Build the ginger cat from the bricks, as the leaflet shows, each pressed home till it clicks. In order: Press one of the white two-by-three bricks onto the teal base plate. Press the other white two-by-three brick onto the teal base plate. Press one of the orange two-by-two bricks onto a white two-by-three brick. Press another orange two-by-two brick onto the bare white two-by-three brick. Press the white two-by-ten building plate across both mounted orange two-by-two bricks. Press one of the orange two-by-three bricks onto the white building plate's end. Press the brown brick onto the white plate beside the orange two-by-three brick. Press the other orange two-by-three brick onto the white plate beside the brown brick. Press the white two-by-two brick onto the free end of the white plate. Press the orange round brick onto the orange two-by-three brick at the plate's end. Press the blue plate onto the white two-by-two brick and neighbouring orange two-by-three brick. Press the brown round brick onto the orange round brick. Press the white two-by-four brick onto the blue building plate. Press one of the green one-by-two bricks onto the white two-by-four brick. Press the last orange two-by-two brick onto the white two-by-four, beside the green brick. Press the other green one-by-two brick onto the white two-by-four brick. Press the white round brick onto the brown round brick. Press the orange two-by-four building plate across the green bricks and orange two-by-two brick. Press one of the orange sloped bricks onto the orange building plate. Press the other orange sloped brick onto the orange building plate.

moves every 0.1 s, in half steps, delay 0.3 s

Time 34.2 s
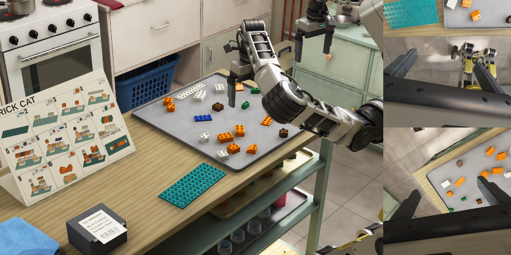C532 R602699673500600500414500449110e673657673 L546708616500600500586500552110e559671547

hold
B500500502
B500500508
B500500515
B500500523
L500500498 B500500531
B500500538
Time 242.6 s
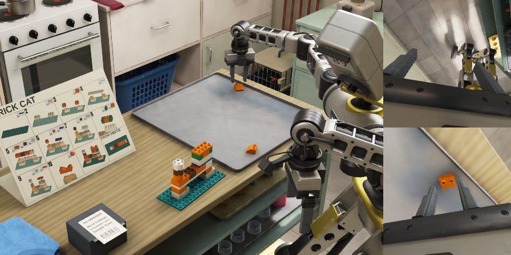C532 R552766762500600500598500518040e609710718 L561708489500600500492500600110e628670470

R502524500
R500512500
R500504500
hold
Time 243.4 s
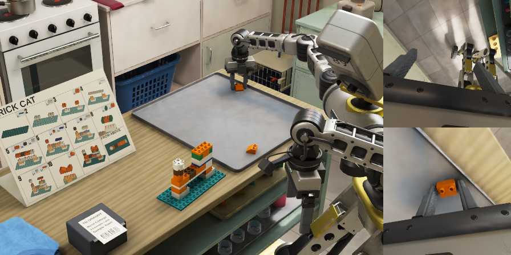C532 R552774761500600500598500518040e609711718 L561708489500600500492500600110e628670470

hold
R500498500
R500482500
R498462496500498502500
R493450478500490500500
R487448455500482500500
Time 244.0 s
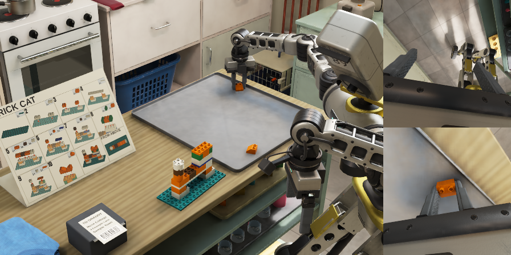C532 R552773761500600500598500518030e609710718 L561708489500600500492500600110e628670470

R480458433500472500500
R477472417498464500500
R474480409498462500500e510506499 Le500500498
R472482409498462500500
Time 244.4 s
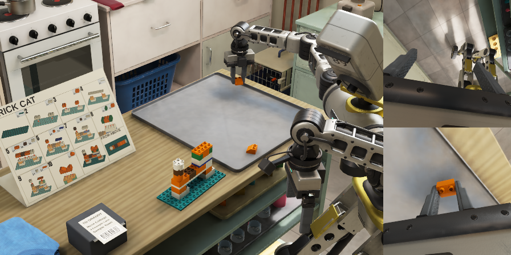C532 R550763754499600501596500528030e614710718 L561708489500600500492500600110e628670470

R472482409500462500500
R472484409500462498500
R472482409498462500500
R472482409498462500500
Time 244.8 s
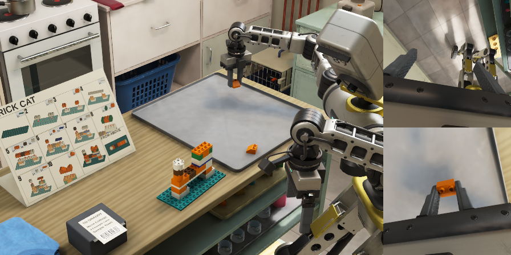C532 R545758735499600500584500554030e615710718 L561708489500600500492500600110e628670470

R473482411500462500500
R473482411500462500500
R474482409498462498500
R472482409498462500500
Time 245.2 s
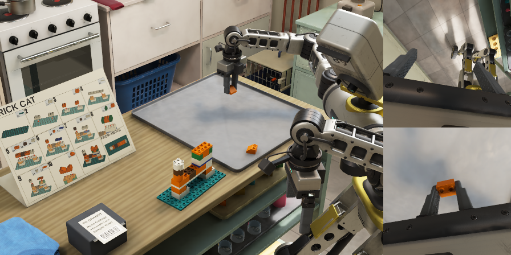C532 R539754715499600501565500576030e610710718 L561708489500600500492500600110e628670470

R473482411500462500500
R473482411500462500500
R472480409498462500500e441488484
R472482409498462500500e441486482
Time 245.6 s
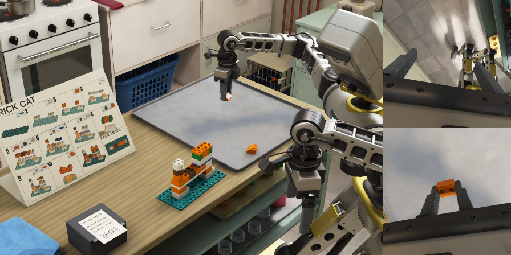C532 R534750695499600500540500592030e600709716 L561708489500600500492500600110e628670470

R473482411500462500500e434486476
R473482411500462500500e434484472
R473480411500462500500
R474482409500462500500
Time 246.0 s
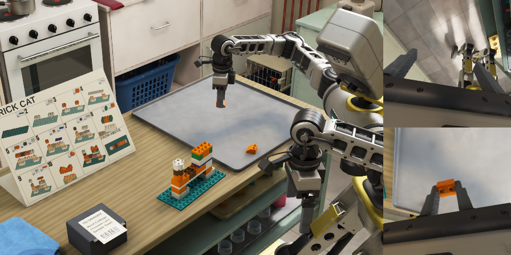C532 R528746675500600500511500599030e586706712 L561708489500600500492500600110e628670470

R472482409498464500500
R473482411498464500500
R473482411500462500500
R472482409500462500500
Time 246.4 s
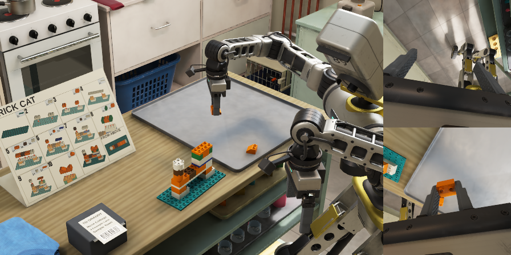C532 R523741655500600500482500598030e571703703 L561708489500600500492500600110e628670470

R472486409500462502500
R475490411498462502500
R475494411498462500500
R473498411500462500500e457486426
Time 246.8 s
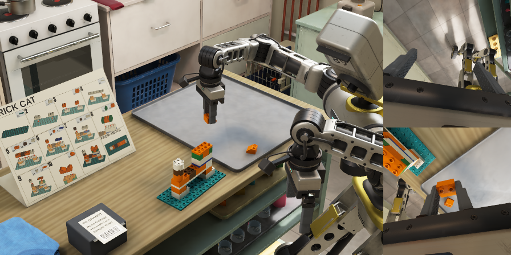C532 R517738635500600500455500589030e557700689 L561708489500600500492500600110e628670470

R475504421500466500500
R480510435500472502500
R487520455500482502500
R492524474500490500500
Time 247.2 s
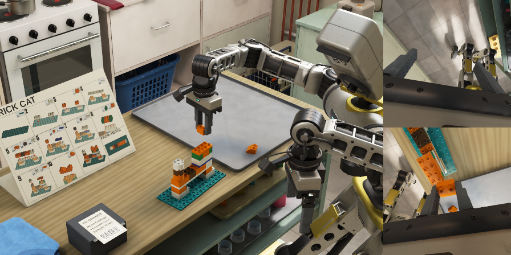C532 R512737615500600500431500573030e548697673 L561708489500600500492500600110e628670470

R495514490498496500500
R498504498
R500500500
hold
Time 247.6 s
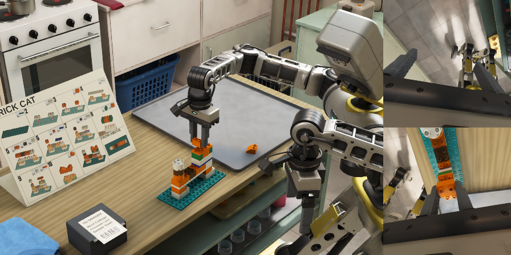C532 R509741607500600500423500563030e546699668 L561708489500600500492500600110e628670470

R500502500
R502510500
R502516502
R500512502
hold
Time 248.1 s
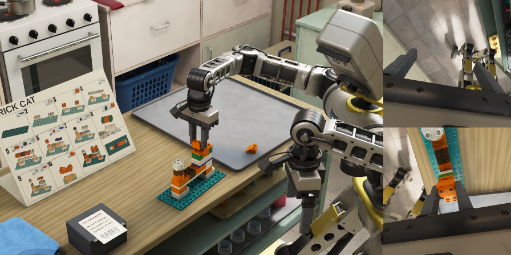C532 R509742606500600500423500563030e546700668 L561708489500600500492500600110e628670470

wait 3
R500502500
R500504500
R500508500
R500512500
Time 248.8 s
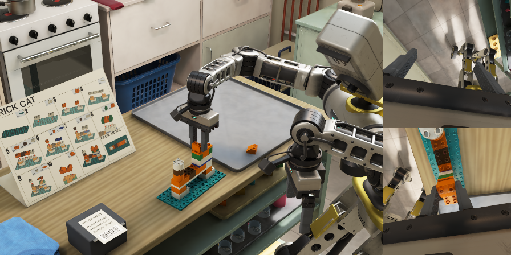C532 R509743607499600500423500563030e546700668 L561708489500600500492500600110e628670470

R500514500
R500520502
R500524502
R500524502
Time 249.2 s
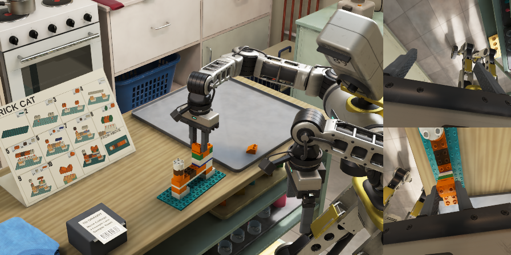C532 R509744607499600500423499564030e546701668 L561708489500600500492500600110e628670470

R500528502
R500532502
R500538504
R500542504
R500546504
R500548504
hold
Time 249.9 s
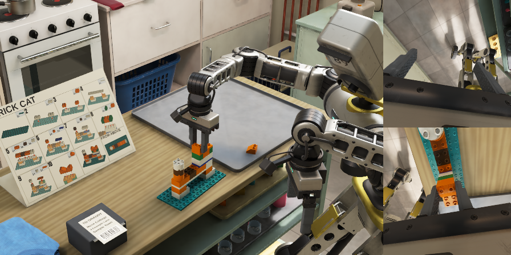C532 R509744607499600499423499563030e546701669 L561708488500600500492500600110e628670470

hold
R500524502
R500506500502500498510
R500500500
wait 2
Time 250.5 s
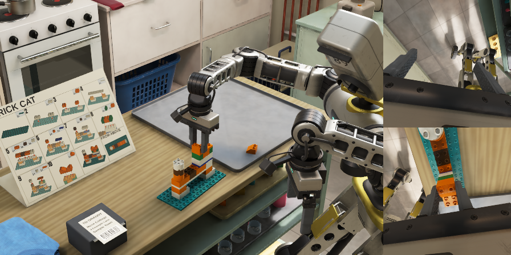C532 R509744607499600500423500563039e546701668 L561708489500600500492500600110e628671470

R500496500
R500482500
R502466502
R513454511500508500500
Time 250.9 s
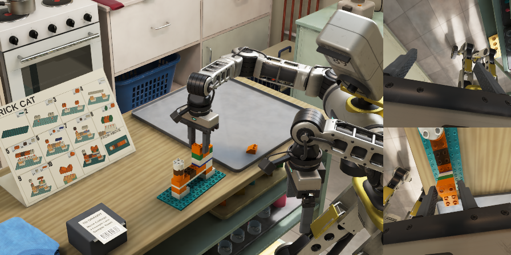C532 R509744607500600500423500563040e546701668 L561708489500600500492500600110e628670470

R525452521500520500503
R538468532500528500500
R546490539500534500500
R547508543500536500500
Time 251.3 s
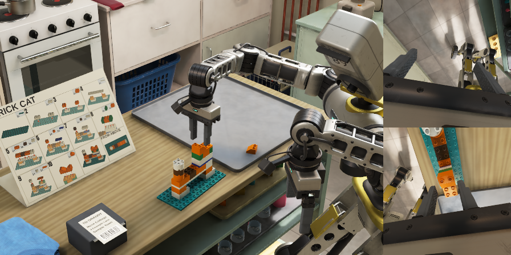C532 R512735609499600500427500569042e547697670 L561708489500600500492500600110e628670470

R549520543500536498500
R549530543500536498500
R549534543500536500500
R549538543500536500500
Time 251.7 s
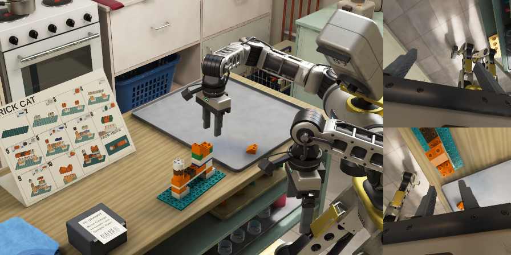C532 R522736618499600500448500585043e553698682 L561708489500600500492500600110e628670470

R549540543500536498500
R549540543500536498500
R549538543500536500500
R549538543500536500500e553508545
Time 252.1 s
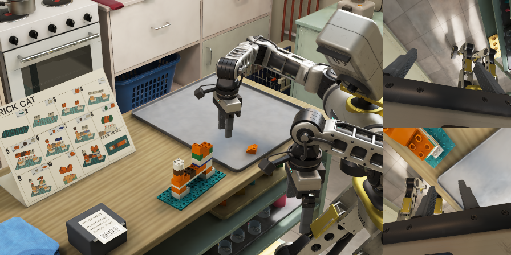C532 R533744628499600500473500596043e561702694 L561708489500600500492500600110e628670470

R549538543500536498500e555512543
R549538543500536498500e556518539
R547538543500536500500e560518536
R544540539502534500500e558516533
